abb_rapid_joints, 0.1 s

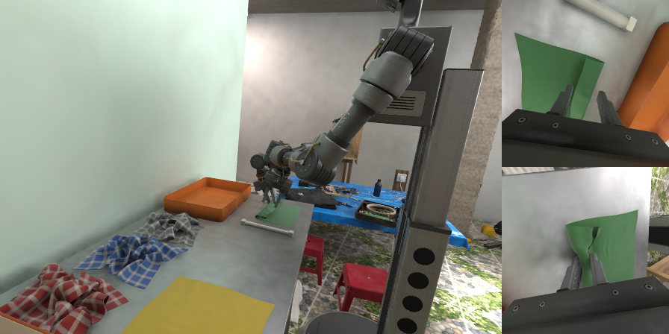R joints 30 -12 -12 44 7 -99 -83, 477 -101 20, -40 -3 -92, -91 -6 40, 19. L joints 25 2 -45 81 -74 -81 32, 448 31 67, 25 1 -97, 97 6 25, 46. Torso joints 916. Base. Camera 143 1082 452, 35 -91 -21, -92 -38 8
T_ROB_R: MoveAbsJ [29.7,-11.9,-12.0,44.5,6.7,-99.3,-83.5], vmax, fine, tool0;
T_ROB_R: g_MoveTo 19.1;
T_ROB_L: MoveAbsJ [25.3,1.9,-44.6,80.7,-74.5,-81.3,31.8], vmax, fine, tool0;
T_ROB_L: g_MoveTo 45.6;
Set_torso [915.7];
Set_base [0.0,0.0,0.0];

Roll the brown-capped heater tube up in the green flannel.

T_ROB_R: MoveAbsJ [29.9,-11.9,-11.9,44.2,6.6,-99.1,-83.5], vmax, fine, tool0;
T_ROB_R: g_MoveTo 16.5;
T_ROB_L: MoveAbsJ [22.9,-2.1,-34.6,77.6,-74.8,-85.6,23.0], vmax, fine, tool0;
T_ROB_L: g_MoveTo 49.6;
